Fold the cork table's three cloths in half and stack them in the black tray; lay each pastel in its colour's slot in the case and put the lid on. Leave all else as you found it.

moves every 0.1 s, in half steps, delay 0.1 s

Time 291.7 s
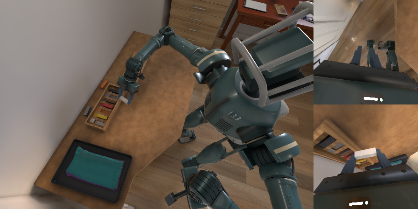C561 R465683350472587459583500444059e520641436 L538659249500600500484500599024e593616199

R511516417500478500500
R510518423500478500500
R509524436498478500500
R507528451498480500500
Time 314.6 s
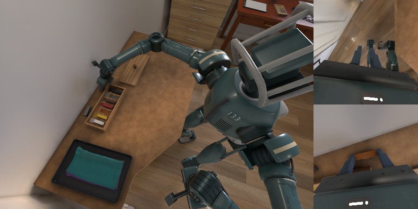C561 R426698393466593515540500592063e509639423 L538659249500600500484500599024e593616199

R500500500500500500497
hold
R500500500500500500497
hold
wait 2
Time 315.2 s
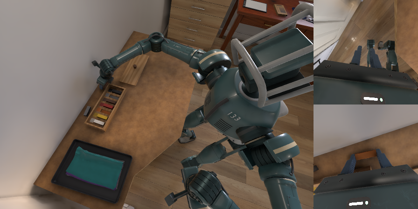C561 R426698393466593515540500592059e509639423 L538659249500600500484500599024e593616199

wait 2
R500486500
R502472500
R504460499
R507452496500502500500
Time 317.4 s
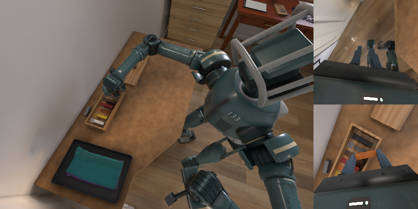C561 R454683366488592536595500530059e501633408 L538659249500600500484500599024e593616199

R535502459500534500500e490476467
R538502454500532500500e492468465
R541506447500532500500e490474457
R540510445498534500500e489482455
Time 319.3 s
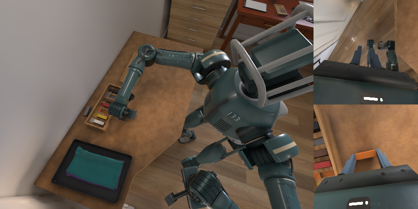C561 R472697342512593536595500468059e497631389 L538659249500600500484500599024e593616199

R500506500
R500504500
R500504500
R500504500
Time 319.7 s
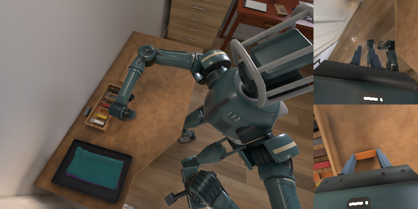C561 R472698342512593536595500468059e497631389 L538659249500600500484500599024e593616199

R500500500
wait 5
R500500500500500500513
hold
hold
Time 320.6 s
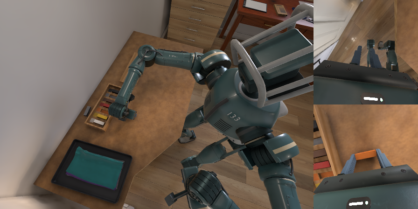C561 R472698342512593536595500468068e497631388 L538659249500600500484500599024e593616199

hold
hold
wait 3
R500484500 Le500494498
R500472500
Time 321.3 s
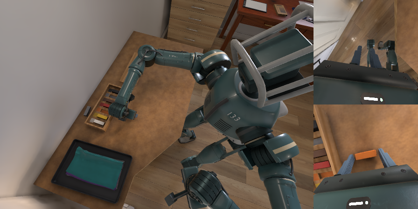C561 R472697342512592536595500468072e497630389 L537659249500600500484500599024e593616199

R500476498496494501500
R500488500494484499497
R498490500494476499500
R500494498492472500497
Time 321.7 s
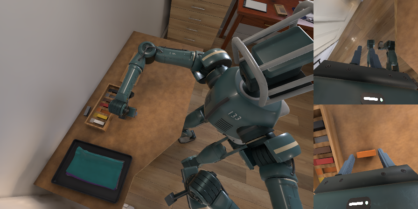C561 R472693342508594534598499478069e497628391 L538659249500600500484500599024e593616199

R501498498490470500500
R501498498490470500497
R502498500492470500500
R501500498492470500497
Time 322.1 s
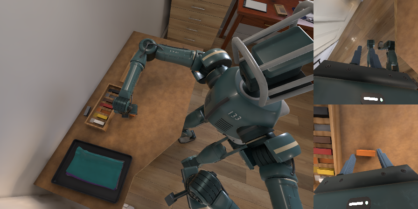C561 R473692341501596528600499501063e498627395 L538659249500600500484500599024e593616199

R500500498490470500500
R500500498490470500497
R500500500491470498500
R500500500493468498497
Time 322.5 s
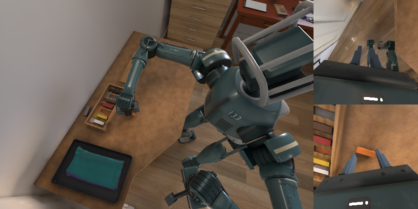C561 R472692341495598521597500524057e499627400 L538659249500600500484500599024e593616199

R500500502493468498500
R500500500493470496497
R500500500493470496500
R500502500493470496497
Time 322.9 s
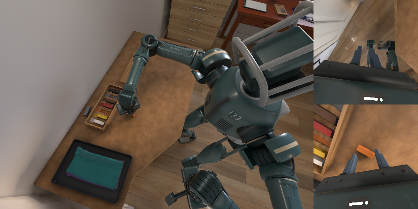C561 R472692341493599514588499547051e500628404 L538659249500600500484500599024e593616199

R500500500493470498500
R500500500493470498497
R500500500495468495500
R500500500495468495500
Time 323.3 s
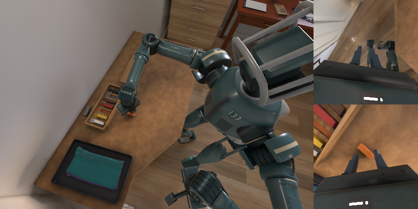C561 R472692341493599508574500567045e501629407 L538659249500600500484500599024e593616199

R500500500495470495500
R500502500497470495497
R500502500497468495500
R500502500497468495500e504494507
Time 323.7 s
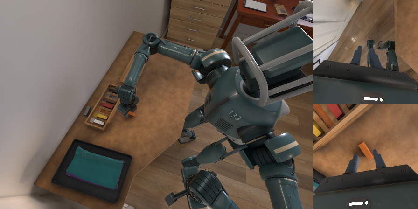C561 R472693341496600503556500583042e502630409 L538659249500600500484500599024e593616199

R500502500497470495500
R500504500497470495497
R500508500497476495500
R500516500497484497500
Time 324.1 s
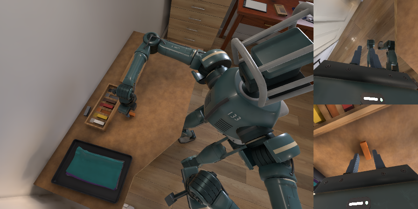C561 R472694341499600500537500593039e502630410 L538659249500600500484500599024e593616199

R500524500500492498500
R500528500
R500520500
hold
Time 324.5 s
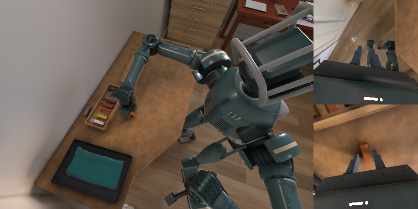C561 R472699341500600500533500594039e502632409 L538659249500600500484500599024e593616199

hold
hold
R500500500500500500497
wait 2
R500500500500500500497
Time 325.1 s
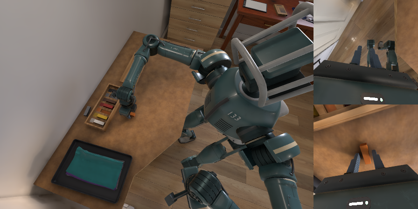C561 R472699341500600500534500594036e502632409 L538659249500600500484500599024e593616199

hold
R500500500500500500497
hold
R500500500500500500497
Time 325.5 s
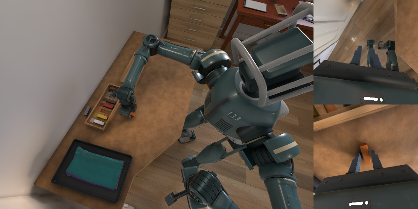C561 R472699341500600500534500594030e502632409 L538659249500600500484500599024e593616199

hold
R500500500500500500497
hold
R500500500500500500497
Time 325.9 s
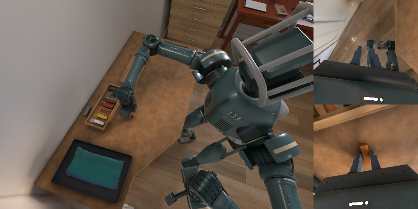C561 R472699341500600500534500594024e502632409 L538659249500600500484500599024e593616199

hold
R500500500500500500497
hold
R500500500500500500497
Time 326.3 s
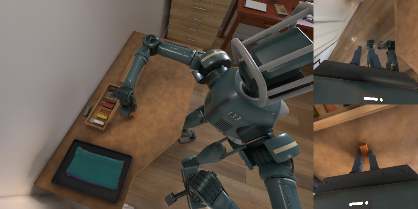C561 R472699341500600500534500594018e502632409 L538659249500600500484500599024e593616199

hold
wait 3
R500488500
R500474500
R500460500
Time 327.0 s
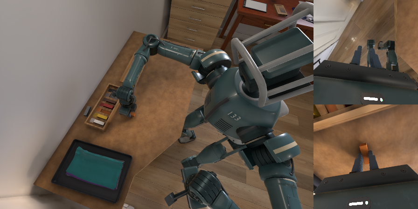C561 R473696341500600500534500594017e502631410 L538659249500600500484500599024e593616199

R496452501
R479450507
R462454511
R449472508
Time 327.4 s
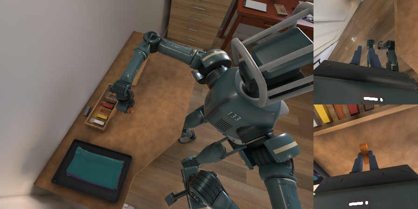C561 R468686343500600500534500594017e502627410 L538659249500600500484500599024e593616199

R439490504
R432498500500498502500
R427498497
R425498496
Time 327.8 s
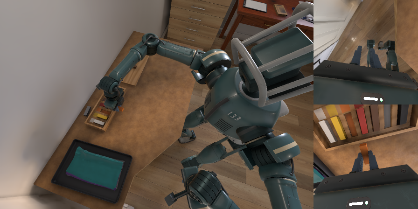C561 R454684343500600500533500595017e500628402 L538659249500600500484500599024e593616199

R427498495
R434500499
R445504503
R462524505
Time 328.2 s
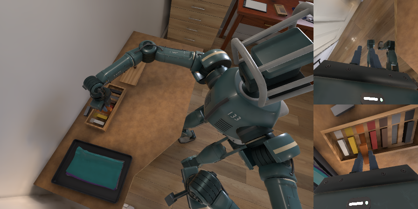C561 R439684343500600500533500595017e497629391 L538659249500600500484500599024e593616199

R479542505
R489542505
R496530501
R500514500
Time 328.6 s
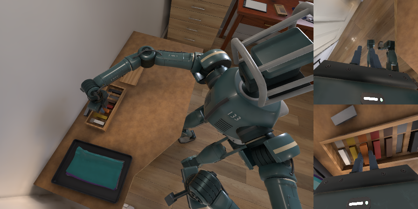C561 R436692343500600500533500595017e497633388 L538659249500600500484500599024e593616199

hold
R500500500
hold
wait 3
R503502497
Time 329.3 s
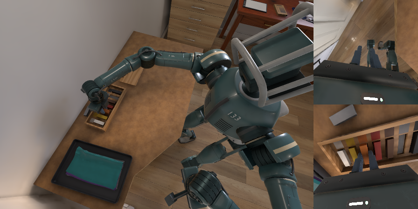C561 R436693343500600500533500594017e497633388 L538659249500600500484500599024e593616199

R507504496
R508506498
R504506499
R502506500
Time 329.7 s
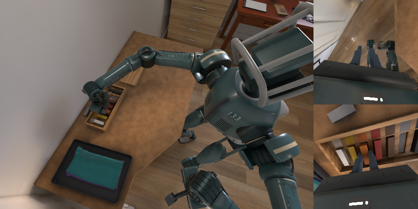C561 R438694343500600500533500594017e497634389 L538659249500600500484500599024e593616199

R500504498
R500504500
R500504500
R500506500
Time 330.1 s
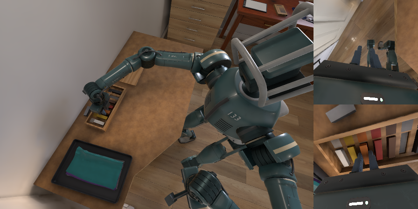C561 R438695343500600500533500594017e497634389 L538659249500600500484500599024e593616199

R500506500
R500500500
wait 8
R498500500
R498502500
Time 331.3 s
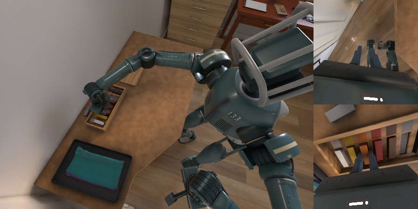C561 R438695343500600500533500594017e497634389 L538659249500600500484500599024e593616199

R500504500
hold
R500506500
hold
R500500500
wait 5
R500500498500500500506
hold
hold
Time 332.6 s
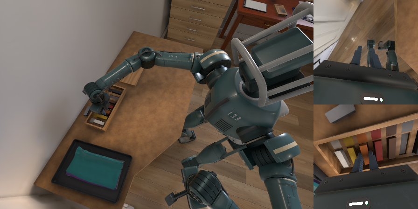C561 R437696343500600500533500595017e497635389 L538659249500600500484500599024e593616199

hold
hold
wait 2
R500500502
hold
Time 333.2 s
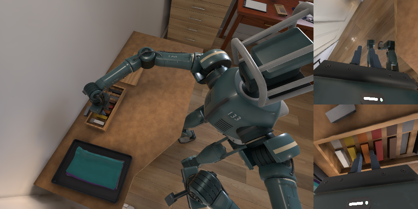C561 R437696343500600500533500595023e497635389 L538659249500600500484500599024e593616199

hold
hold
hold
R500486500
R500470500
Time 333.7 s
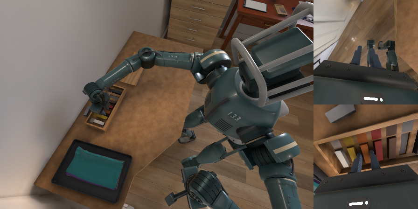C561 R437695343500600500533500595023e497634389 L538659249500600500484500599024e593616199

R500460498
R496458499502498501519
R478462501505496513500
R458468504508494525530
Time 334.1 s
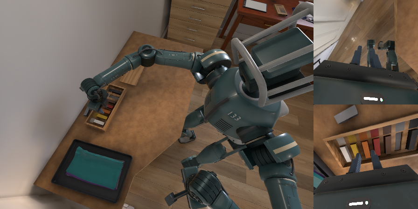C561 R435686343495600502531500595038e497630388 L538659249500600500484500599024e593616199

R444478505509490529500
R435488503509490529527
R431500504509490529500
R433510502507490529515
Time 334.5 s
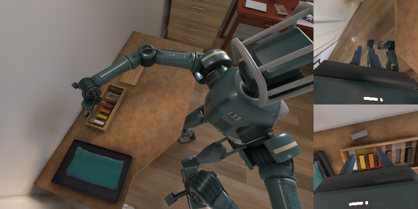C561 R422683344474596507525499597074e497629384 L538659249500600500484500599024e593616199

R441518502506490523500
R453524503504492517500
R468526504503496512500
R480524503502498508500
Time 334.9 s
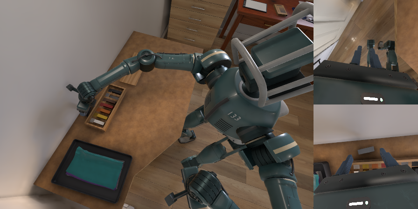C561 R411688344461591509519499598080e496632380 L538659249500600500484500599024e593616199

R490514502
hold
R500500500
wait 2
R500506500497500497500
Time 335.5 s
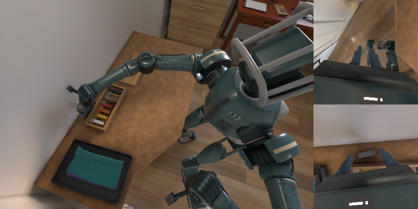C561 R410689345459591509519499598080e496633379 L538659249500600500484500599024e593616199

R502512500497500495500
R501518498498500490500
R501524498497500488500
R501528498498500492500
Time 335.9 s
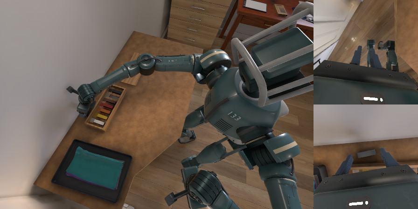C561 R410692344464593507519500598080e496636374 L538659249500600500484500599024e593616199

R502526500
R500518500
R500514502
R500508500
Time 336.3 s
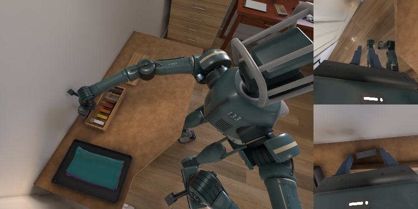C561 R410697344466594506519500598080e497639373 L538659249500600500484500599024e593616199

hold
hold
R500500500500500498497
hold
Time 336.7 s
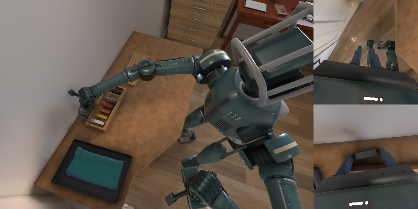C561 R410698344466594506519500598080e497639372 L538659249500600500484500599024e593616199

hold
R500500500500500500497
hold
R500500500500500500497
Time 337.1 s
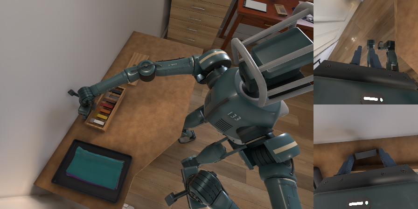C561 R410698344467594506519500598074e497639372 L538659249500600500484500599024e593616199

hold
R500500500500500500497
hold
R500500500500500500497
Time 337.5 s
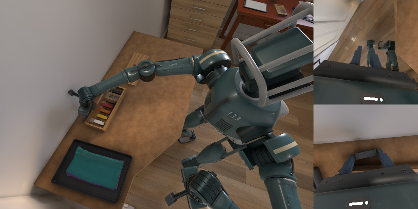C561 R410698344467594506519500598068e497639372 L538659249500600500484500599024e593616199

hold
R500500500500500500497
hold
R500500500500500500497
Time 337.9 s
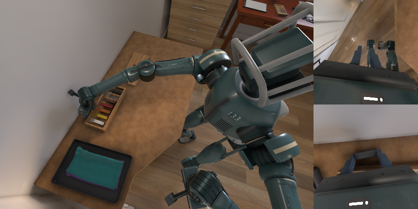C561 R410698344467594506519500598062e497639372 L538659249500600500484500599024e593616199

hold
R500500500500500500497
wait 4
R500486500
R502472500
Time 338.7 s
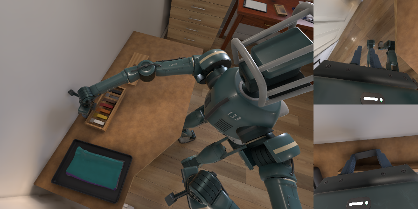C561 R411698344467594506519500598059e497639372 L538659249500600500484500599024e593616199

R504458499500502502500
R508450500500506500500
R522446499500514500500
R541452498500520500500
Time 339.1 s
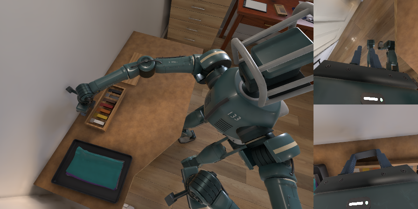C561 R412688344467594507522500597059e496632377 L538659249500600500484500599024e593616199

R546470503500528502500
R545488506500532500500
R542496504500534500500
R542496504500534500500
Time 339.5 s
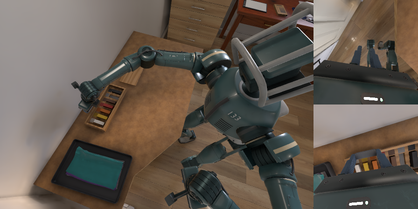C561 R422683345468594515543500590059e497628385 L538659249500600500484500599024e593616199

R543496506500534498500
R541498507500534498500
R541500507500534500500
R543500508500534500500
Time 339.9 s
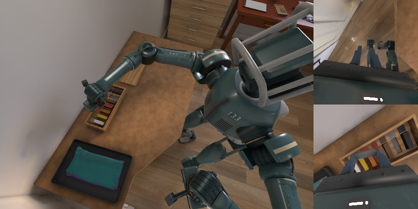C561 R431682346473594522564500576059e497626389 L538659249500600500484500599024e593616199

R545500508500534500500
R545500508500534500500
R546500510500534500500
R546500510500534498500
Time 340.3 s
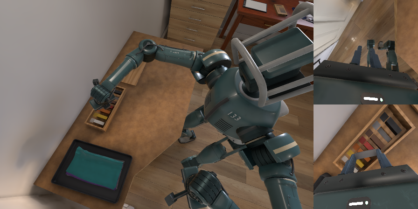C561 R441682348480594528582501557059e498625392 L538659249500600500484500599024e593616199

R546500512500532498500
R546502513500532500500e505492519
R548502513500534500500
R548502513500534500500
